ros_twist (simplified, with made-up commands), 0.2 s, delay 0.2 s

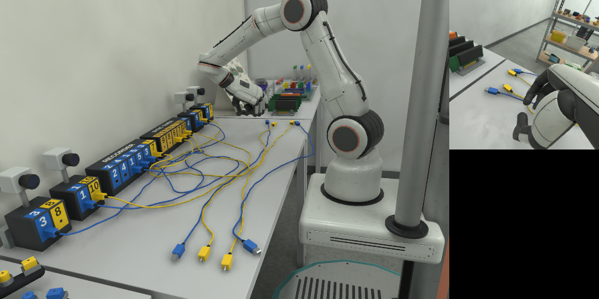R 452 -357 69, 8 -36 -93, -98 -20 -1, 8, tips 24 46 155, 25 88 157, 9 62 105, -14 57 94, -30 55 85. Base. Camera 86 891 429, 35 -87 -36, -94 -34 -8

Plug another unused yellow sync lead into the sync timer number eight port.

twist: {linear: {x: -0.130, y: -0.102, z: -0.071}, angular: {x: -0.02, y: 0.01, z: -0.63}}
gripper: {position: 0.007}
thumb: {thumb_x: 0.000, thumb_y: 0.000, thumb_z: 0.000}
index: {index_x: 0.000, index_y: 0.000, index_z: 0.000}
middle: {middle_x: 0.000, middle_y: 0.000, middle_z: 0.000}
ring: {ring_x: 0.000, ring_y: 0.000, ring_z: 0.000}
little: {little_x: 0.000, little_y: 0.000, little_z: 0.000}
cmd_vel: {linear: {x: 0.000, y: 0.000}, angular: {z: 0.00}}
